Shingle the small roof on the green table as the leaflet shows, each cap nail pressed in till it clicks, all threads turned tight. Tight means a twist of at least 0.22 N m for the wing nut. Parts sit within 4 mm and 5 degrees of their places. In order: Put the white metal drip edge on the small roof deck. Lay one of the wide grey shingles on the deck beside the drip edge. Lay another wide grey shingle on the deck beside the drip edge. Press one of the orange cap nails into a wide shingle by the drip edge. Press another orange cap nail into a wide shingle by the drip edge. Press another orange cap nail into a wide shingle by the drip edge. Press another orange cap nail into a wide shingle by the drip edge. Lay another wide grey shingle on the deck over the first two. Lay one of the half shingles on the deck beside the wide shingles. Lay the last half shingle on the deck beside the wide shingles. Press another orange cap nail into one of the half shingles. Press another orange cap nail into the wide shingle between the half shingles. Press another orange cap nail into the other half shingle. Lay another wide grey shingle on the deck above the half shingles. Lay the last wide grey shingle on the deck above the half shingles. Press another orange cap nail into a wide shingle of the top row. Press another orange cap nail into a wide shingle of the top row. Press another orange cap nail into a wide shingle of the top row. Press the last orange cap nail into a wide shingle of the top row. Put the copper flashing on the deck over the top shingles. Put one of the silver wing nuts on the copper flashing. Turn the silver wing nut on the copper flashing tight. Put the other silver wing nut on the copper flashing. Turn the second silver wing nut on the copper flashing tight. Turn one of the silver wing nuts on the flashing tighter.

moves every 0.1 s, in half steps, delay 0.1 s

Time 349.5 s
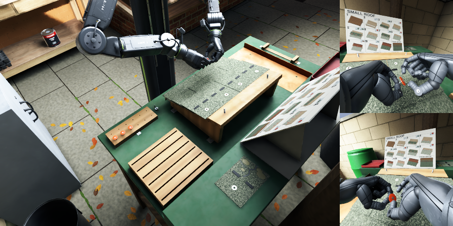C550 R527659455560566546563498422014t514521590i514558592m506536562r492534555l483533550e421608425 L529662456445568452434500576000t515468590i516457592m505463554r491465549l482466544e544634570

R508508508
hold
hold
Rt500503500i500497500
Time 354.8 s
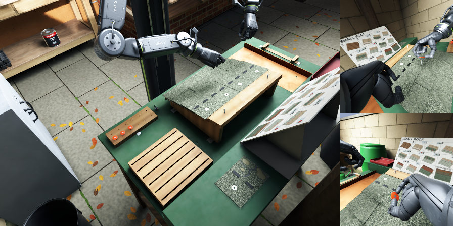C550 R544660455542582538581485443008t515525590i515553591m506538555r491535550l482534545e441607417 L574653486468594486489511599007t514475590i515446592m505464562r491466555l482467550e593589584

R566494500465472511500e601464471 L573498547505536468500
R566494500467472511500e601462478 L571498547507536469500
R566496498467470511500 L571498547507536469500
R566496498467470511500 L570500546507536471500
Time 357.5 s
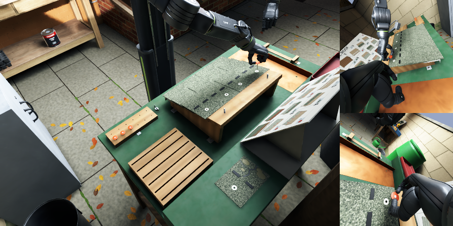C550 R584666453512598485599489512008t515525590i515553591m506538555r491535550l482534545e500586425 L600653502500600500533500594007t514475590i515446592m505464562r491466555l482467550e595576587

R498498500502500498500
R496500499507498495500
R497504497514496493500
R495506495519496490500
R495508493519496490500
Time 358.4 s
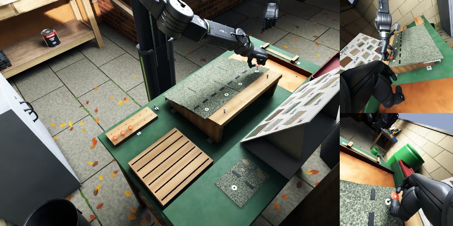C550 R584669452519598498597481513008t515525590i515553591m506538555r491535550l482534545e495591423 L600653502500600500533500595007t514475590i515446592m505464562r491466555l482467550e595576587

R498508500
R498508500
R498508498
R498506500
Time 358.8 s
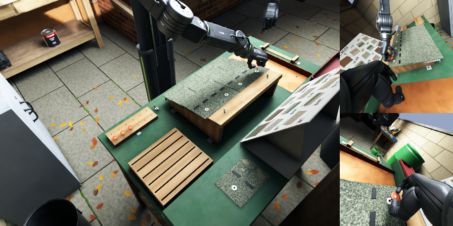C550 R585671452519598498597481513008t515525590i515553591m506538555r491535550l482534545e495593424 L600653502500600500533500595007t514475590i515446592m505464562r491466555l482467550e595576587

R498506500
hold
hold
hold
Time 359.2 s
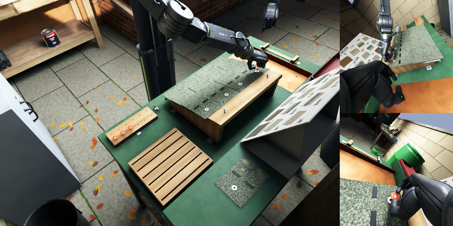C550 R585672452519598498597481513008t514525589i515553591m506538555r491535550l482534545e495593425 L600653502500600500533500595007t514475590i515446592m505464562r491466555l482467550e595576587

hold
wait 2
R496498499
hold
hold
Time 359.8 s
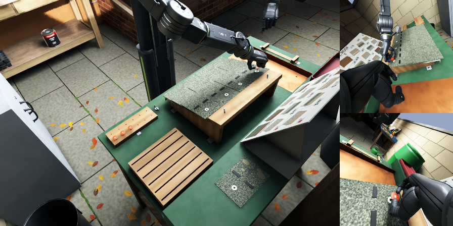C550 R585672452519598498597481513008t514525589i515553591m506538555r491535550l482534545e495593424 L600653502500600500533500595007t514475590i515446592m505464562r491466555l482467550e595576587

R498506500495500503500t501503499i501497499m500499501
R498514500488502506500m500499502r500500501l500500501
R500522500482504508500m500499503r500500502l500499502
R500528498481504510500t500503499
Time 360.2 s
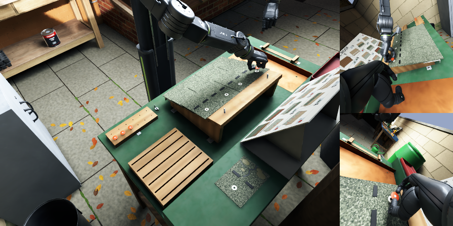C550 R585674452516598492598485513007t515525589i515554591m506536557r491535551l482534546e497593426 L600653502500600500533500595007t514475590i515446592m505464562r491466555l482467550e595576587

R501530496484504509500m500500502r500500502
R501530496i500496500
R499528496t500503500l501500501
R499524496
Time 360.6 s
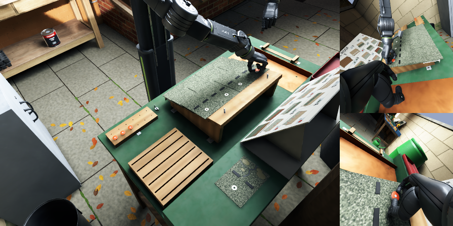C550 R585676451514598486598488513007t515525589i515554590m506536559r491535552l482533547e499594429 L599653502500600500533500595007t514475590i515446592m505464562r491466555l482467550e595576587

hold
hold
hold
R496506499t500501500i500498500
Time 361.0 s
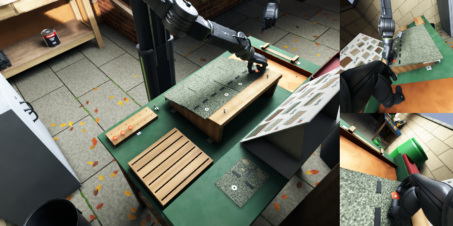C550 R585677451514598486598488513007t514525589i515554590m506536559r491535553l482533548e499594429 L599653502500600500533500595007t514475590i515446592m505464562r491466555l482467550e595576587

R496498499t501500500i500499500e506490499
R496496501t500499500i500501500e507486497
Rt500498500i500502500e506490499
R496494501t500497501i500503500 L496498501
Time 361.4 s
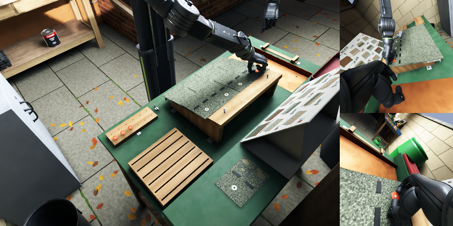C550 R585677451513598486599489513009t515524589i515554590m506536559r491535553l482533548e500593429 L600653501499600500533500594007t514475590i515446592m505464562r491466555l482467550e595576587

R496492501t499496501i499504500
R495486503t499492502i499508501m500500501r500500501l500500501
R493478503t499491502i498510501m500500502
R480470500500504500500t499495500i499505501m500500503r500500502l500500501
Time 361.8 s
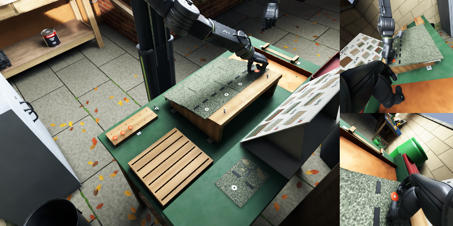C550 R585675452513598486599489513019t514517591i514561591m506536560r491535553l482533548e500592428 L600653502500600500533500595007t514475590i515446592m505464562r491466555l482467550e595576587

R461464491500510500500t500502500i500498501m500500503r500499502l500500502
R431470480502520500500t501507498i501494499m500500501l500500501
R403482466504530501500t500502500i500499500m500500501l500500501
R383496455506536499500t500503499i500497499
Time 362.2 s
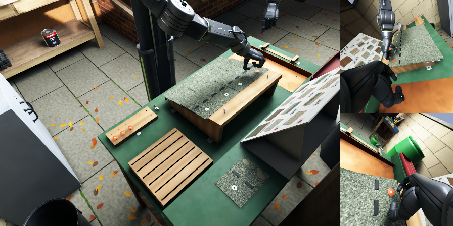C550 R576670449511598485599489503015t514520590i514559591m506536562r491534555l482533550e491590420 L600653502499600500533500595007t514475590i515446592m505464562r491466555l482467550e595576587

R372506451506540499500t500508498i501491497m500500498r500500498l500500499e392520451
R366510447506542499500t500499500i500499500m499500500r500500501l501500500e390518459
R366512447506542501500t501504499i501495499m500500499r500500499l501500499e389514465
R366512447506542501500t500495502i499505503m500500501r500500501l500500501e385512472
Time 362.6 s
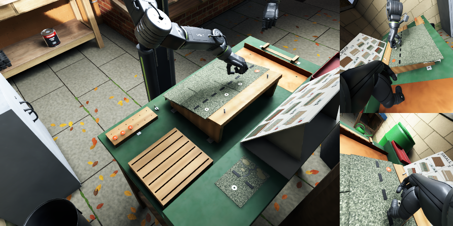C550 R551671439508599487596489476010t514523589i515555590m505536561r492534555l482533549e472594413 L600653502499600500533500595007t514475590i515446592m505464562r491466555l482467550e595576587

R364512447506542501500t500497501e384508478
R365512445506544501500i499504501l500500501e384506486
R365514445506544499500e385500491
R365514445506544499500e386494497
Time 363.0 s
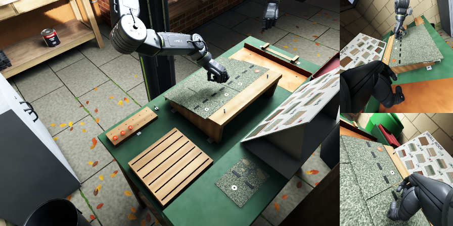C550 R529673430506599489587490452015t514520590i514559591m505536562r492534555l482533550e453595409 L600653502499600500533500595007t514475590i515446592m505464562r491466555l482467550e595576587

R364514447506542501500e387490503
R364512447506542501500e390482508
R364512447506542501500e395478513
R366510447506542501500e398472516
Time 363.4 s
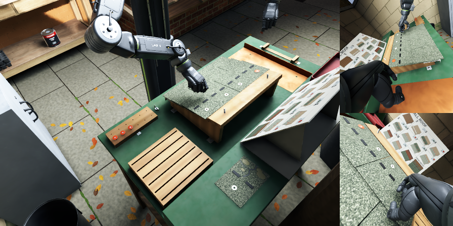C550 R507675420503600492573492432016t514519590i514559591m505536562r492534555l482533550e433592410 L600653502500600500533500595007t514475590i515446592m505464562r491466555l482467550e595576587

R366512447506542501500e403468519
R366512447506542499500e409466523
R367510445506542499500e417462524
R367510445506542501500
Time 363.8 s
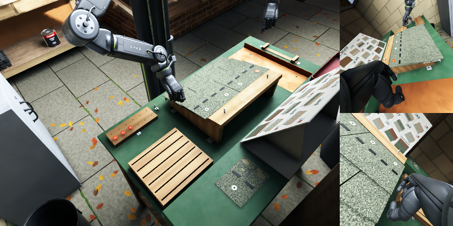C550 R484677411502600495554495416016t514519590i514559591m505536562r492534555l482533550e417587414 L599653502500600500533500595007t514475590i515446592m505464562r491466555l482467550e595576587

R367510445506542501500
R366510447506542501500
R368512448504542499500
R370516448504538501500
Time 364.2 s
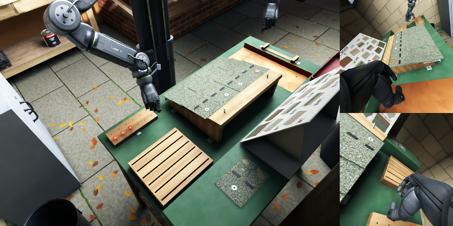C550 R465679403501600498535498406016t514519590i514559591m505536562r492534555l482533550e405580419 L599653502500600500533500595007t514475590i515446592m505464562r491466555l482467550e595576587

R374524451504532501500
R385538456504522501500
R404546462502514500500
R432546474
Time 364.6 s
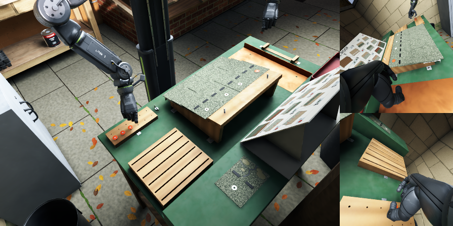C550 R445685395501600500520500402016t514519590i514559591m505536562r492534555l482533550e400577422 L599653502500600500533500595007t514475590i515446592m505464562r491466555l482467550e595576587

R460536485
R482522496
R494508499
hold
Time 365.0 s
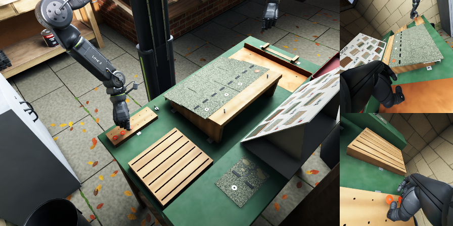C550 R440689393501600500519500402016t514519590i514559591m505536562r492534555l482533550e401579422 L599653501500600500533500595007t514475590i515446592m505464562r491466555l482467550e595576587

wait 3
R500500502
hold
R500500502
hold
hold
R500506502
R502512502e514508491
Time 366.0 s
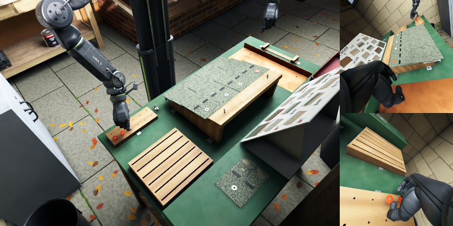C550 R440690393500600500519500402016t514519590i514559591m505536562r492534555l482533550e401579422 L599653501500600500533500595007t514475590i515446592m505464562r491466555l482467550e595576587

R502522502
R502528502498500502500
R500526502
R499518504
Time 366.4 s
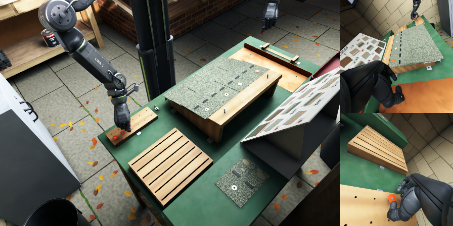C550 R440694393500600500519500402016t514519590i514559591m505536562r492534555l482533550e405582420 L599653501500600500533500595007t514475590i515446592m505464562r491466555l482467550e595576587

R499510504500500500500
hold
hold
Rt500502500i500498500
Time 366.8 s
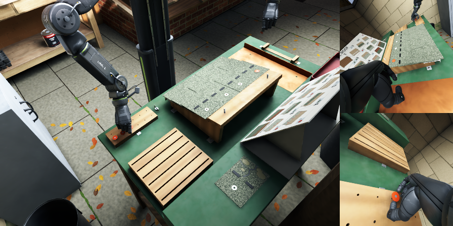C550 R440695393500600500519500402016t514519590i514559591m505536562r492534555l482533550e405584420 L599653502500600500533500595007t514475590i515446592m505464562r491466555l482467550e595576587

Rt501505500i501495500
hold
Ri500495500
Rt500499500i499500500
Rt499500499i500498499m500500499r500500499l500500499
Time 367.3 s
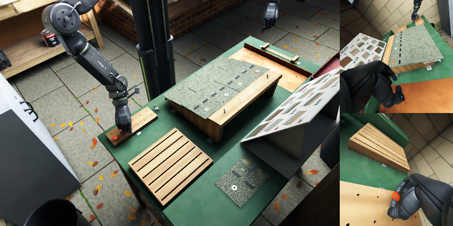C550 R440695393500600500519500402010t515523591i514555592m505536562r492534555l482533550e405584420 L599653501500600500533500595007t514475590i515446592m505464562r491466555l482467550e595576587

Rt500502499i501497499m500500497r500500497l500500498
Rt500503499i501496499
Rt500504499m500500497l501500498
Ri500496499m500500497r500500498l501500498
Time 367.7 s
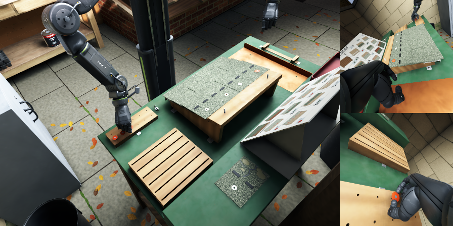C550 R440695393500600500519500402009t514523590i515553591m505536559r492534553l482533548e405583420 L599653501500600500533500595007t514475590i515446592m505464562r491466555l482467550e595576587

Rr500500498
Rm500500498r500500498l500500498
Rt501503499m500501498r500501498
R498498500
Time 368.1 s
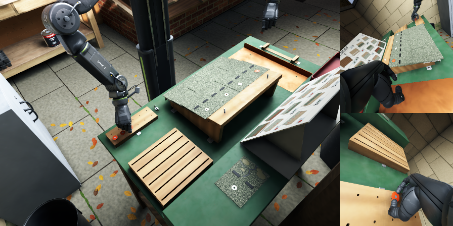C550 R440695393500600500519500402008t514524590i515553591m505537556r492534550l482533546e405583420 L599653502500600500533500595007t514475590i515446592m505464562r491466555l482467550e595576587

R498496500
R498488502r500501499l500501499
R500480502
R500464502
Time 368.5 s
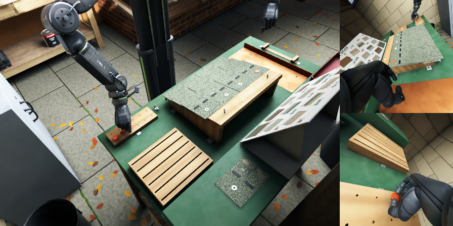C550 R440694393500600500519500402008t515524590i515552591m505537555r492535549l482534545e404582421 L599653501500600500533500595007t514475590i515446592m505464562r491466555l482467550e595576587

R502450502
R519436508500498500500
R549430517500494500500
R580434528498486500500t500503499i501496499
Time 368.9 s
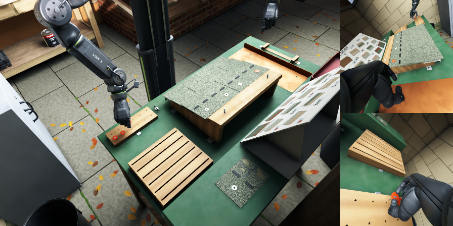C550 R445683395500600500521500402008t515524590i515552591m505537555r492535549l482534545e400576422 L599653502500600500533500595007t514475590i515446592m505464562r491466555l482467550e595576587

R604446538496476499500
R618460541494466499500
R623470544494460499500
R627476545494458499500e545528471
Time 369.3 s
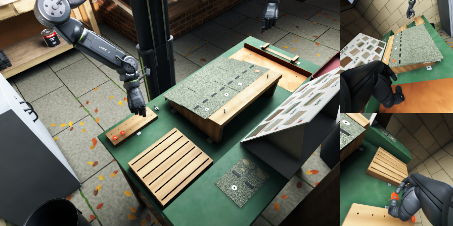C550 R465676401500600496539497408008t515524590i515552592m505537555r492535549l482534545e403577420 L600653501500600500533500595007t514475590i515446592m505464562r491466555l482467550e595576587

R627478547494458499500e555528467
R627478545494458499500
R625478545494458499500
R627478545492458498500
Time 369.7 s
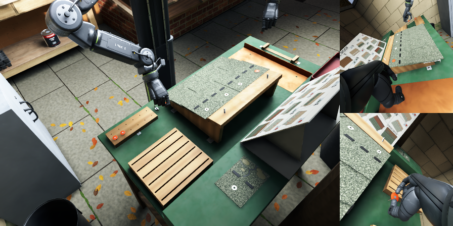C550 R487672409501600493560493421008t515524590i515552592m505537555r492535549l482534545e413582415 L599653501500600500533500595007t514475590i515446592m505464562r491466555l482467550e595576587

R627478545492458498500e578530470
R627478545492458498500e587524470
R625476545494458499500e592518472
R625476545494458499500e596516476
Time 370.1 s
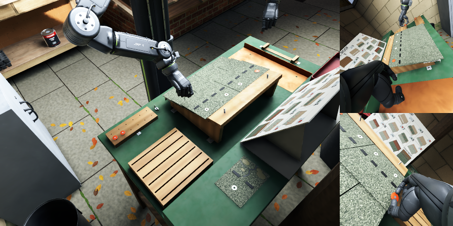C550 R506669415504599490576490436008t515524590i515552592m505537555r492535549l482534545e427587410 L600653502500600500533500595007t514475590i515446592m505464562r491466555l482467550e595576587

R625476545494458499500e599512479
R627476545494458499500e606510485
R625478546495458497500e607502487
R625478545492460498500e610496492
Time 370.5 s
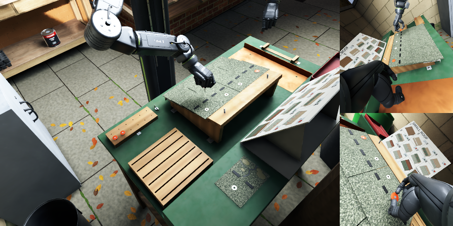C550 R530665424507599487591488459008t515524590i515552592m505537555r492535549l482534545e444589407 L600653502500600500533500595007t514475590i515446592m505464562r491466555l482467550e595576587

R625476545492458498500e611492498
R624480542494460499500e612490505
R618486541495464497500e606490512
R601500533497472497500
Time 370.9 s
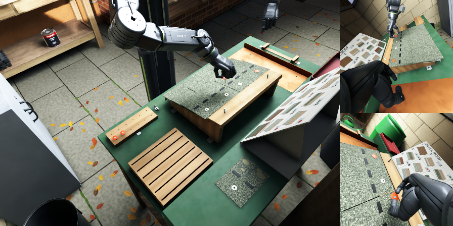C550 R549663430510598486597487479008t515524590i515552592m505537555r492535549l482534545e463587407 L600653502500600500533500595007t514475590i515446592m505464562r491466555l482467550e595576587

R581514524497482497500
R552522514498490500500
R527522506
R510514500
